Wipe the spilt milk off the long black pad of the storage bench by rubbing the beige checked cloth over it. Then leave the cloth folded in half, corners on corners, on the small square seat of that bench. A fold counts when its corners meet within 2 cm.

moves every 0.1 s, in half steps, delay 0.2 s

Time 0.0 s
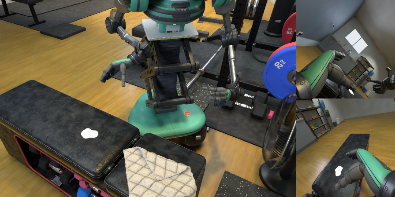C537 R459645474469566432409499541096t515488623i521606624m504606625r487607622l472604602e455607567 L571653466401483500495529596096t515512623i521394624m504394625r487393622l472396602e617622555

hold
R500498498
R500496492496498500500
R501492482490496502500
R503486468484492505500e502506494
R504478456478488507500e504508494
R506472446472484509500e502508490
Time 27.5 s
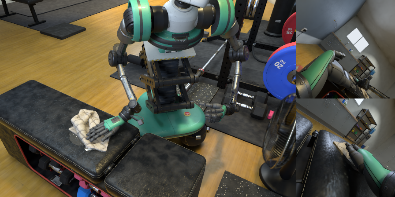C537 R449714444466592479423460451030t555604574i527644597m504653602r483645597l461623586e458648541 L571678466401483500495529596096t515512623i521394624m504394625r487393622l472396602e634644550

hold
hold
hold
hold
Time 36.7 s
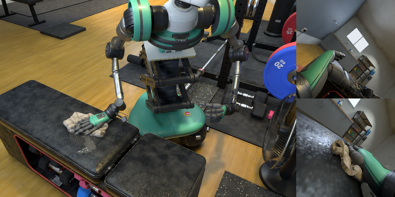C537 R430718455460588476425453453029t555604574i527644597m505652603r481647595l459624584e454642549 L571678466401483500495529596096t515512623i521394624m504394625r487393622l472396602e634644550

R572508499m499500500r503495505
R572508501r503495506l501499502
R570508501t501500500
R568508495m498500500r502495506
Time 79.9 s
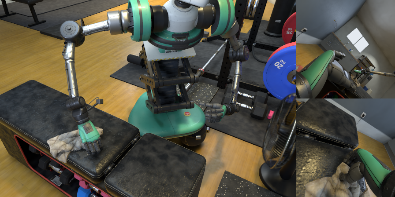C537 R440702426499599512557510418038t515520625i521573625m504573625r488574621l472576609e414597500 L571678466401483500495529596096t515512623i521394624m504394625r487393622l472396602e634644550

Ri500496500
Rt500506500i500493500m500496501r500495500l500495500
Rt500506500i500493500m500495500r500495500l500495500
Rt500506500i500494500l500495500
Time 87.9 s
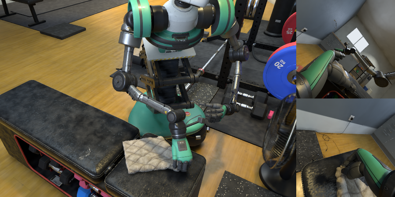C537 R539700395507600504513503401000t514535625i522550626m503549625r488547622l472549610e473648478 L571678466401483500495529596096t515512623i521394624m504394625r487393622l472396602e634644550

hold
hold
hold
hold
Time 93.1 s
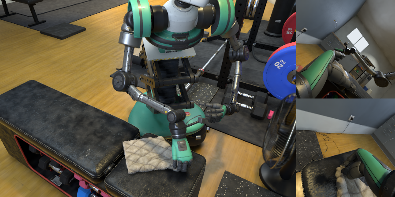C537 R539700395507600504513503401000t514535625i522550626m503549625r488547622l472549610e473648478 L571678466401483500495529596096t515512623i521394624m504394625r487393622l472396602e634644550

hold
hold
hold
hold
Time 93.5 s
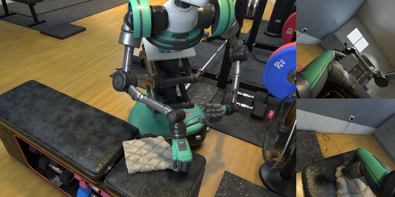C537 R539700395507600504513503401000t514535625i522550626m503549625r488547622l472549610e473648478 L571678466401483500495529596096t515512623i521394624m504394625r487393622l472396602e634644550

hold
hold
hold
hold
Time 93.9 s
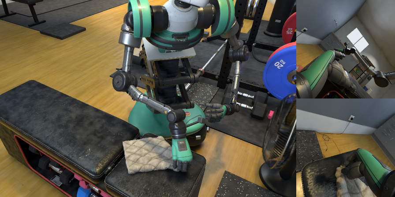C537 R539700395507600504513503401000t514535625i522550626m503549625r488547622l472549610e473648478 L571678466401483500495529596096t515512623i521394624m504394625r487393622l472396602e634644550

hold
hold
hold
hold
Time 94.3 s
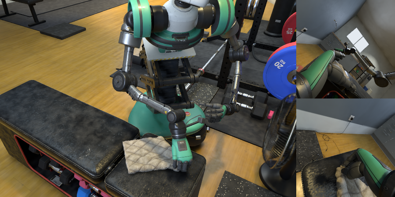C537 R539700395507600504513503401000t514535625i522550626m503549625r488547622l472549610e473648478 L571678466401483500495529596096t515512623i521394624m504394625r487393622l472396602e634644550

hold
hold
hold
hold
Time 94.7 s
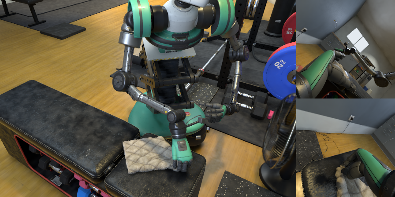C537 R539700395507600504513503401000t514535625i522550626m503549625r488547622l472549610e473648478 L571678466401483500495529596096t515512623i521394624m504394625r487393622l472396602e634644550

hold
hold
hold
hold
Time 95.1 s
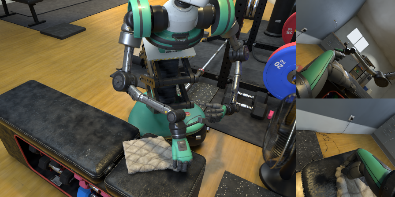C537 R539700395507600504513503401000t514535625i522550626m503549625r488547622l472549610e473648478 L571678466401483500495529596096t515512623i521394624m504394625r487393622l472396602e634644550

hold
hold
hold
hold
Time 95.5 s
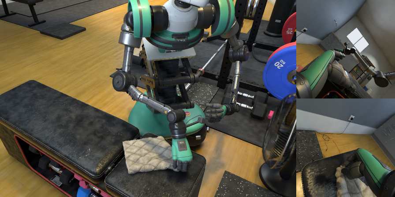C537 R539700395507600504513503401000t514535625i522550626m503549625r488547622l472549610e473648478 L571678466401483500495529596096t515512623i521394624m504394625r487393622l472396602e634644550

hold
hold
hold
hold
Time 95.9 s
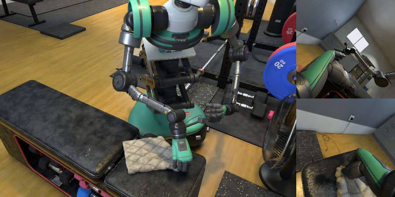C537 R539700395507600504513503401000t514535625i522550626m503549625r488547622l472549610e473648478 L571678466401483500495529596096t515512623i521394624m504394625r487393622l472396602e634644550

hold
hold
hold
hold
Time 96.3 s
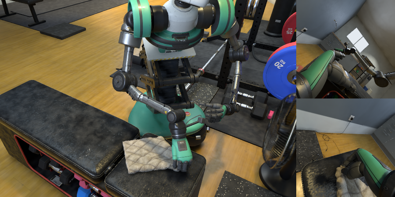C537 R539700395507600504513503401000t514535625i522550626m503549625r488547622l472549610e473648478 L571678466401483500495529596096t515512623i521394624m504394625r487393622l472396602e634644550

hold
hold
hold
hold
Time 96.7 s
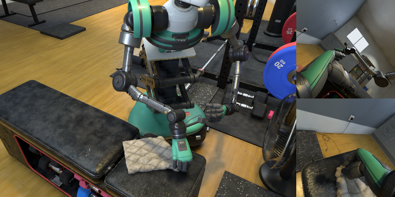C537 R539700395507600504513503401000t514535625i522550626m503549625r488547622l472549610e473648478 L571678466401483500495529596096t515512623i521394624m504394625r487393622l472396602e634644550

hold
hold
hold
hold
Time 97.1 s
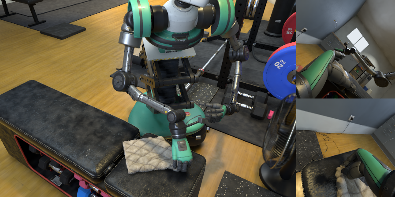C537 R539700395507600504513503401000t514535625i522550626m503549625r488547622l472549610e473648478 L571678466401483500495529596096t515512623i521394624m504394625r487393622l472396602e634644550

R490484502
R478466505
R460442508
R446426512e444486504
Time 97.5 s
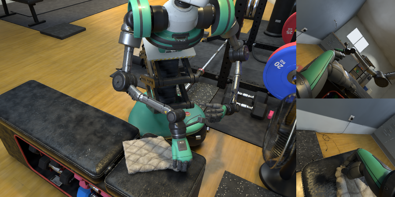C537 R538698395507600504513503401000t514535625i522550626m503549625r488547622l472549610e470648479 L571678466401483500495529596096t515512623i521394624m504394625r487393622l472396602e634644550

R431424515e432482507
R419434517500496500500e425478515
R407454520500490500500
R397472520500482500500
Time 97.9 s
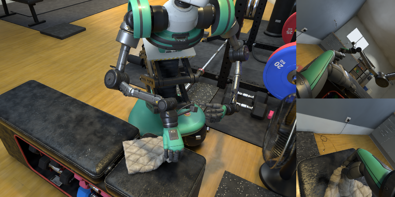C537 R525683397507600503513502401000t514535625i522550626m503549625r488547622l472549610e457645481 L571678466401483500495529596096t515512623i521394624m504394625r487393622l472396602e634644550

R393486522502480502500
R393492520502482502500
R393494520500482500500
R393494522500482500500
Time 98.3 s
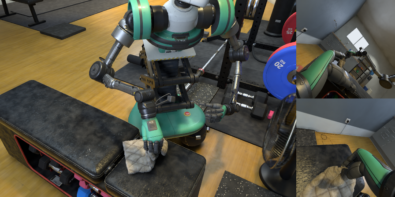C537 R504678402506600504525503403000t514535625i522550626m503549625r488547622l472549610e438636489 L571678466401483500495529596096t515512623i521394624m504394625r487393622l472396602e634644550

R391494522500484500500
R393494520500484500500
R395496522500480500500
R395500524500480500500
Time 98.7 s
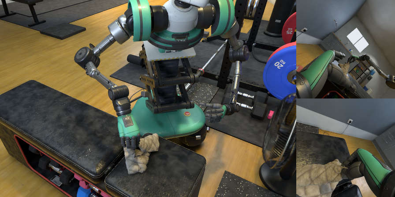C537 R478677407506600504538502407000t515535625i522551626m503549625r488547622l472549610e422620499 L571678466401483500495529596096t515512623i521394624m504394625r487393622l472396602e634644550

R397508526502488500500e482476549
R397518530
R397524534
R399528536500500502500
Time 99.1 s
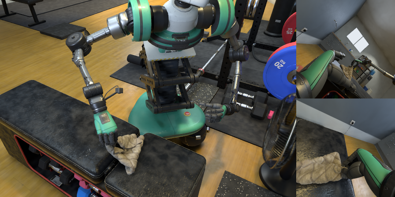C537 R459677412506600505546502411000t515535625i522551626m503549625r488547622l472549610e417613509 L571678466401483500495529596096t515512623i521394624m504394625r487393622l472396602e634644550

R403532534
R411536532
R433542525
R457548518
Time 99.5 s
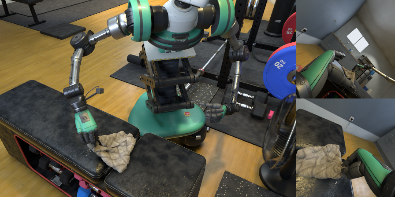C537 R438683419506600505546502411000t515535625i522551626m503549625r488547622l472549610e419617519 L571678466401483500495529596096t515512623i521394624m504394625r487393622l472396602e634644550

R478546507
R492540502
R500522500
hold
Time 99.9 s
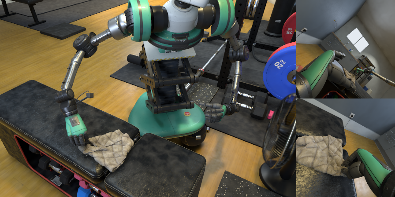C537 R429693422506600505546502411000t515535625i522551626m503549625r488547622l472549610e421621519 L571678466401483500495529596096t515512623i521394624m504394625r487393622l472396602e634644550

R500500500
R500500500
hold
hold
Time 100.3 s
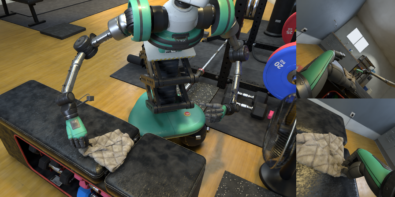C537 R429695422505600505546502411000t515535625i522551626m503549625r488547622l472549610e421621518 L571678466401483500495529596096t515512623i521394624m504394625r487393622l472396602e634644550

hold
hold
hold
hold
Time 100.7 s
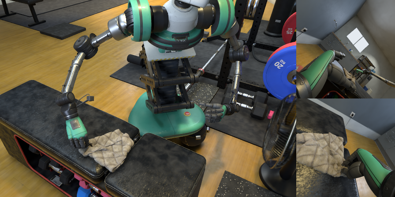C537 R430695422505600505546502411000t515535625i522551626m503549625r488547622l472549610e421621518 L571678466401483500495529596096t515512623i521394624m504394625r487393622l472396602e634644550

hold
hold
hold
hold
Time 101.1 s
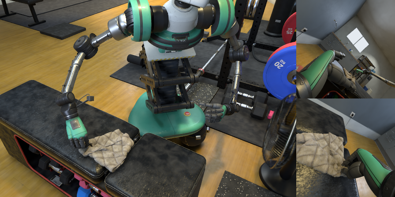C537 R430695422505600505546502411000t515535625i522551626m503549625r488547622l472549610e421621518 L571678466401483500495529596096t515512623i521394624m504394625r487393622l472396602e634644550

hold
hold
hold
hold
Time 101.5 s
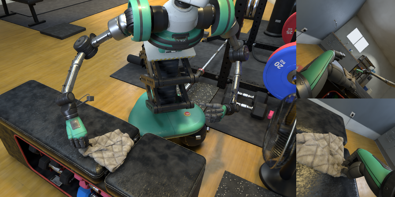C537 R430695422505600505546502411000t515535625i522551626m503549625r488547622l472549610e421621518 L571678466401483500495529596096t515512623i521394624m504394625r487393622l472396602e634644550

hold
hold
hold
hold
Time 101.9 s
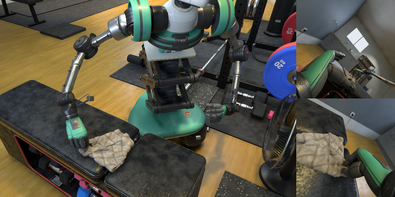C537 R430695422505600505546502411000t515535625i522551626m503549625r488547622l472549610e421621518 L571678466401483500495529596096t515512623i521394624m504394625r487393622l472396602e634644550

hold
hold
hold
hold
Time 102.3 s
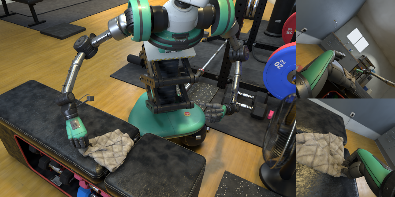C537 R430695422505600505546502411000t515535625i522551626m503549625r488547622l472549610e421621518 L571678466401483500495529596096t515512623i521394624m504394625r487393622l472396602e634644550

hold
hold
hold
hold
